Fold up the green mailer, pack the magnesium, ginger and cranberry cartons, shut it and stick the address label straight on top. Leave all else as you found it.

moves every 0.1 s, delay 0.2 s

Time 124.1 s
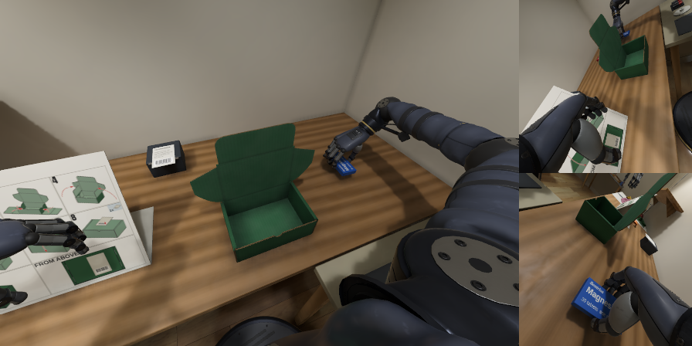C545 R573619379495600506406497467051t515508624i521574625m504574625r487574621l473590609e609559313 L414584274503600504448505415073t515497624i521410626m504409625r487409622l472407608e369552180 E472545

R502484481500499500500
R504468461500497500500
R501463451
R493467450500498500500
R484475450e519492463
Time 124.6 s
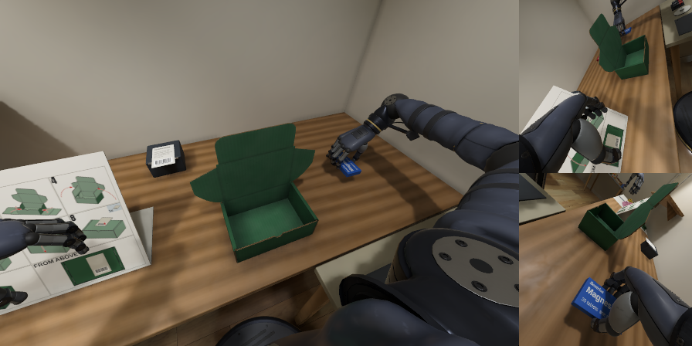C545 R574612371495600506406497465051t515508624i521574625m504574625r487574621l473590609e615556305 L414584274503600504448505415073t515497624i521410626m504409625r487409622l472407608e369552180 E472545

R476482451
R467487453
R460490457
R453494466t499512499m500497499
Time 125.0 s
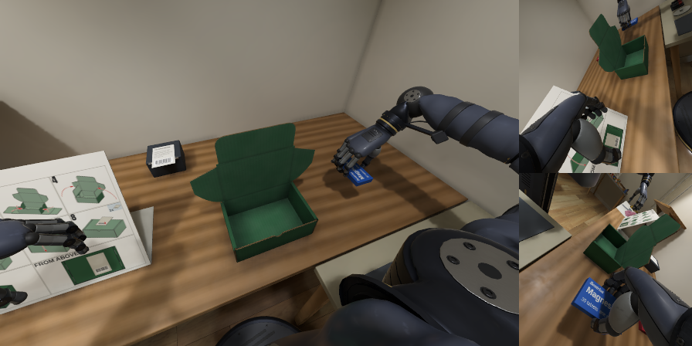C545 R568601350496600506407498463051t515508624i521574625m504574625r487574621l473590609e624552289 L414583274503600504448505415073t515497624i521410626m504409625r487409622l472407608e369552180 E472545

R448498474
R445500479
R444501481
R444501481
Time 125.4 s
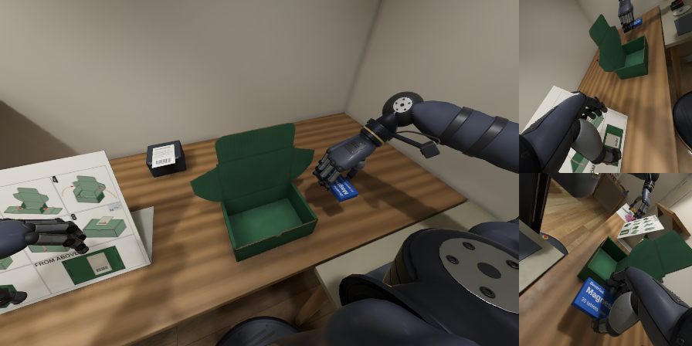C545 R548598334496600506407498463051t515508624i521574625m504574625r487574621l473590609e624551287 L414583274503600504448505415073t515497624i521410626m504409625r487409622l472407608e369552181 E472545

R444502482
R447506485
R453513487
R470526492
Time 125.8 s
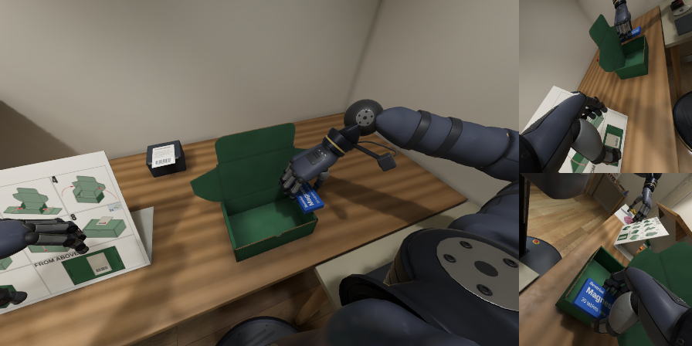C545 R524599326496600505407498463051t514508624i521574625m504574625r487574621l473590609e618554301 L414583274503600504448505415073t515497624i521410626m504409625r487409622l472407608e369552181 E472545

R486538497e492507511
R495544500e494506506
R498543501
R500533500
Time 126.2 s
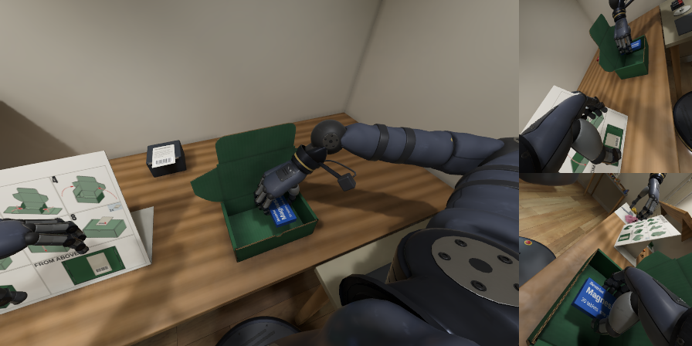C545 R510610322496600505407498463051t514508624i521574625m504574625r487574621l473590609e610559312 L414584274503600504448505415073t515497624i521410626m504409625r487409622l472407608e369552180 E472545

R500521500
R500512500
R501507500
R501503500
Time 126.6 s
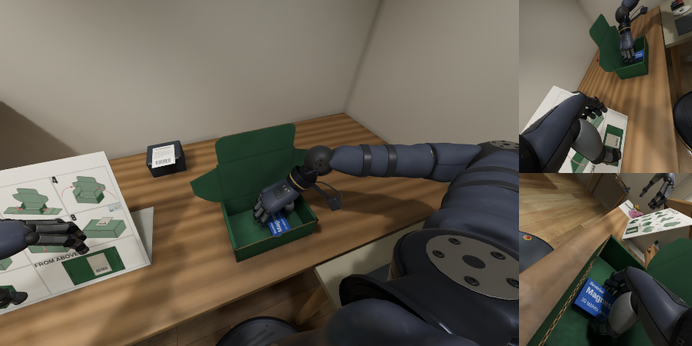C545 R509624322495600505407497463051t514508624i521574625m504574625r487574621l473590609e608562314 L414584274503600504448505415073t515497624i521410626m504409625r487409622l472407608e369552180 E472545

R500501500
hold
hold
Rt500509500i499495499m500498499r500499500
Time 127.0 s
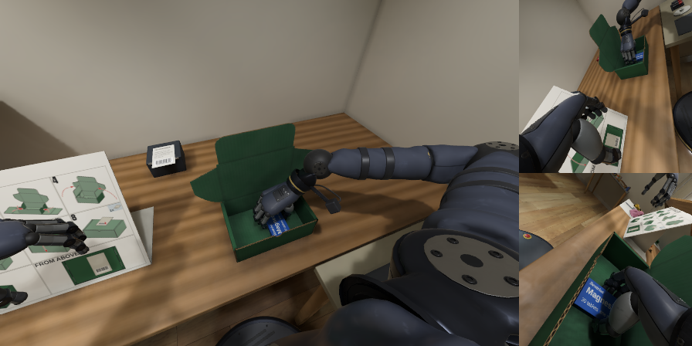C545 R509626322495600506407498463051t514508624i521574625m504574625r487574621l473590609e608562314 L414584274503600504448505415073t515497624i521410626m504409625r487409622l472407608e369552181 E472545

Rt500503500i500498500m500499500
Rt500499500i500501500m500501500r500501500l500501500
Rt500498500i500502500m500502500r500502500l500502499
Rt500497500i500503500m500504500r500504500l500504499
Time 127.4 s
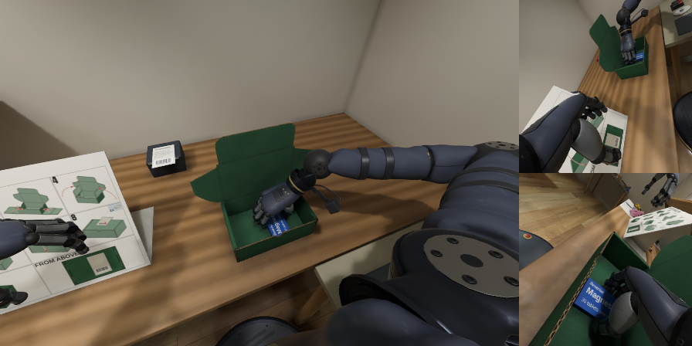C545 R509626322495600506407498463052t514507624i521574626m504575625r487574622l473590609e608562314 L414584274503600504448505415073t515497624i521410626m504409625r487409622l472407608e369552180 E472545

Rt500496500i500504500m500504500r500505500l500505498
Rt501490500i500514500m500513500r500514500l500508497
Rm500512500l500505498
Rl500501500
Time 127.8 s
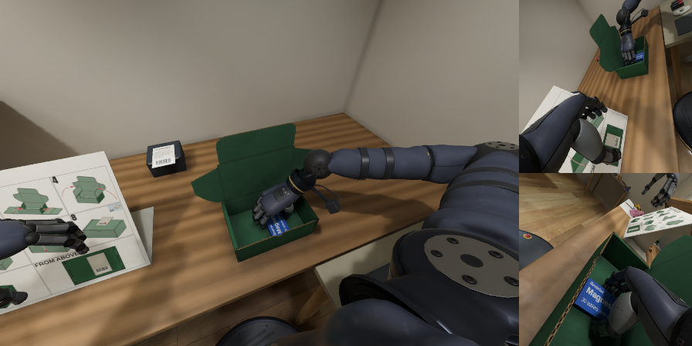C545 R509626322495600506407498463061t514503624i521579626m504579625r487580622l473594607e608562314 L414584274503600504448505415073t515497624i521410626m504409625r487409622l472407608e369552180 E472545

Rt500502500l500497501
Rt500507500l500496502
Rl500496502
Rt500505500l500498501
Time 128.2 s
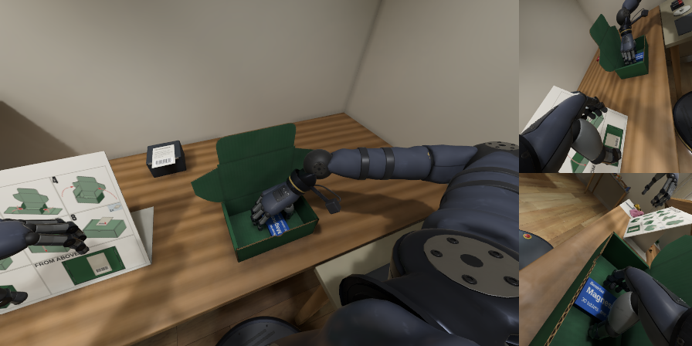C545 R509626322495600505407498463079t515496624i521590626m504590625r487590622l473596607e608562314 L414584274503600504448505415073t515497624i521410626m504409625r487409622l472407608e369552180 E472545

Rt500504500
R500496500
R500475500
R501452500t500500501
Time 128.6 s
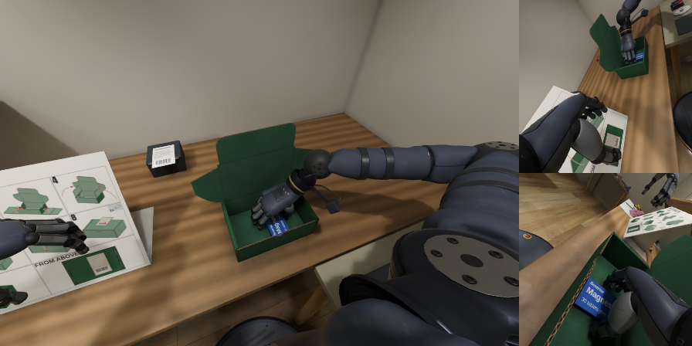C545 R509626322495600505407498463072t515503624i521590626m504590625r487590622l473593608e608562314 L414584274503600504448505415073t515497624i521410626m504409625r487409622l472407608e369552180 E472545

R506442499t500499500
R513444499
R529458504
R545474510
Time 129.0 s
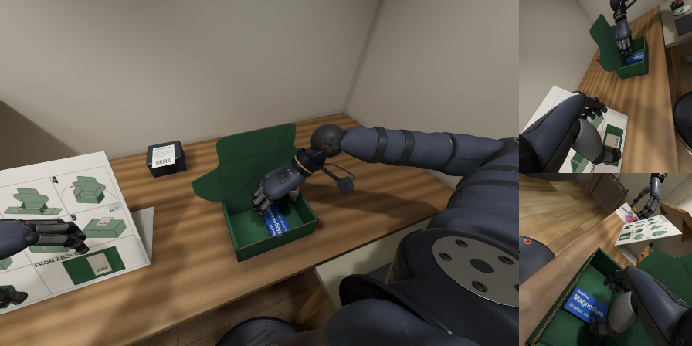C545 R511606322495600506407498463071t515504624i521590626m504590625r487590622l473593608e610558312 L414584274503600504448505415073t515497624i521410626m504409625r487409622l472407608e369552181 E472545

R554486515
R557492517e521493460
R557495518e515496465
R556496519
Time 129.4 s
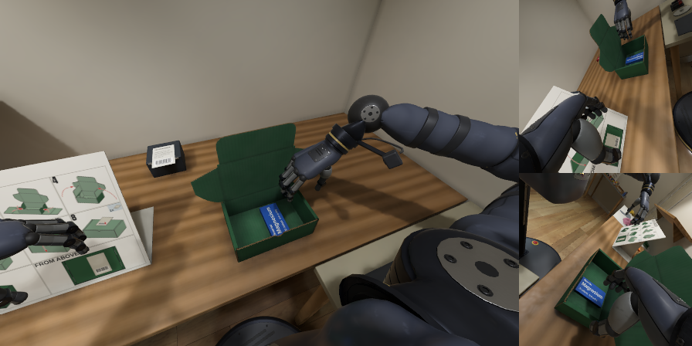C545 R530595327495600506407497463072t515504624i521590626m504590625r487590621l473593608e619553298 L414584274503600504448505415073t515497624i521410626m504409625r487409622l472407608e369552181 E472545

R556495521
R556494521
R555492522501500499500
R554490524502500500500
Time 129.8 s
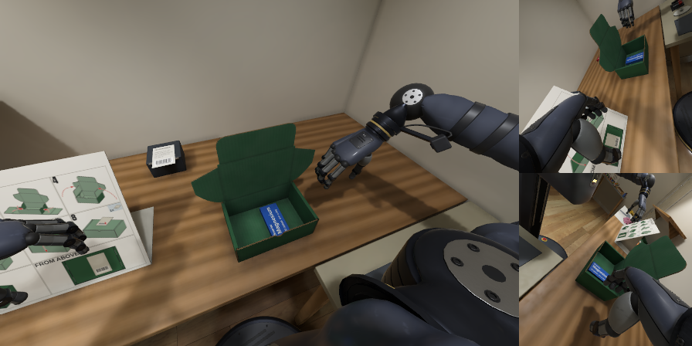C545 R555592336494600506407497463072t515503624i521590626m504590625r487590621l473593608e625551284 L414584274503600504448505415073t515497624i521410626m504409625r487409622l472407608e369552181 E472545

R553488526503501500500
R552488527504502500500
R551487528505502501500e498505509
R547488527505501501500
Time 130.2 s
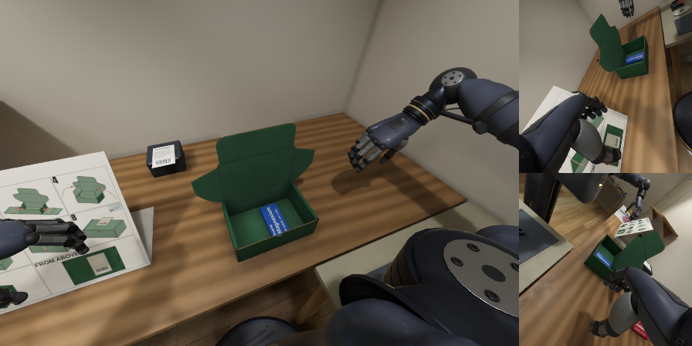C545 R575588345493599508407497464072t515503624i521590626m504590625r487590621l473593608e626550281 L414584274503600504448505415073t515497624i521410626m504409625r487409622l472407608e369552180 E472545

R529493517
R510498507501500499500
hold
hold
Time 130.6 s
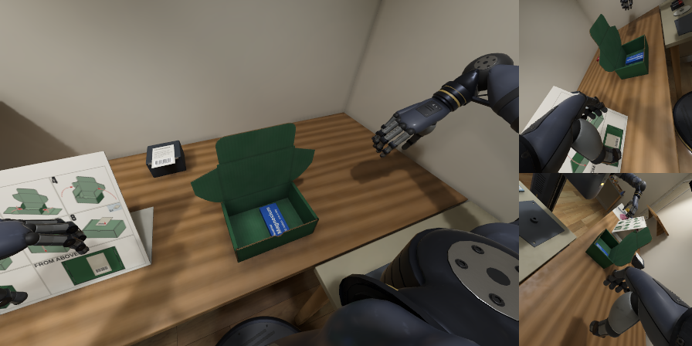C545 R594583355491599514406496465072t515503624i521590626m504590625r487590621l473593608e625552284 L414584274503600504448505415073t515497624i521410626m504409625r487409622l472407608e369552180 E472545

hold
hold
hold
R500500501
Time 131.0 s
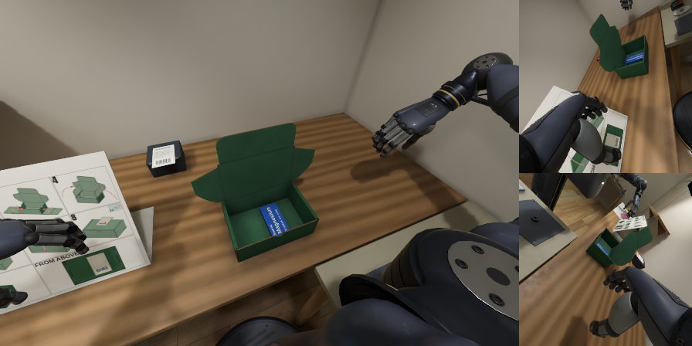C545 R594583355492599515406497465072t515503624i521590626m504590625r487590621l473593608e625552285 L414584274503600504448505415073t515497624i521410626m504409625r487409622l472407608e369552180 E472545

hold
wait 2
R500499500 L500498500
R500494499e500494499 L500494500e500494500
R500487500e500487498 L500487500e500487500
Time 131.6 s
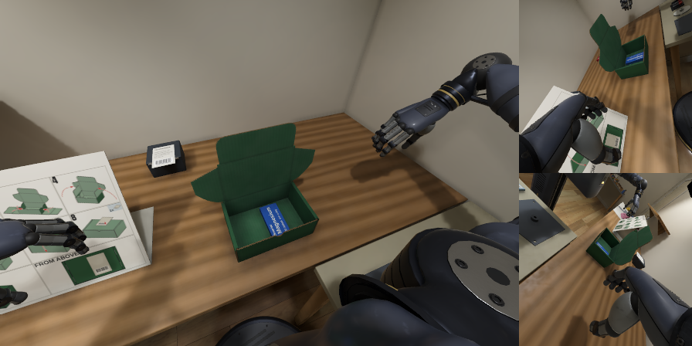C545 R594583356492599515406497465072t515503624i521590626m504590625r487590621l473593608e625552285 L414584274503600504448505415073t515497624i521410626m504409625r487409622l472407608e369552180 E472545

R500481500e500483499 L500481499e500483500
R500476500e500482501 L500477499e500481501
R500476500e500481500 L500477500e500479501
R500479500e500479499 L500479500e500479500
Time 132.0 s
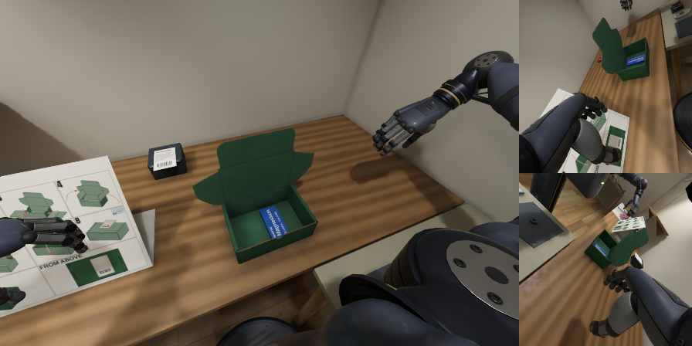C545 R594582356492599515406497465072t515503624i521590626m504590625r487590621l473593608e625551285 L414582274503600504448505415073t515497624i521410626m504409625r487409622l472407608e369552181 E472545

R500481500e500479499 L500481500e500480500
R500481500e500480499 L500481500e500480500
R500480500e500480499 L500480500e500480500
R500480500e500481499 L500479500e500480500
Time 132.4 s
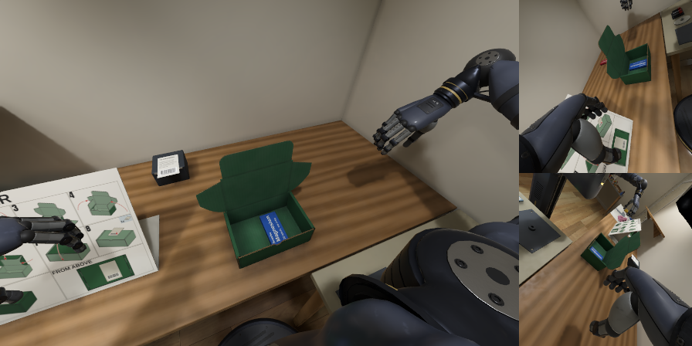C545 R594582356492599515406497465072t515503624i521590626m504590625r487590621l473593608e625552286 L414582274503600504448505415073t515497624i521410626m504409625r487409622l472407608e369552181 E472545

R500481500e500482499 L500481500e500481500
R500482500e500482499 L500482500e500482500
R500483500e500482499 L500484500e500483500
R500484500e500483499 L500484500e500483500
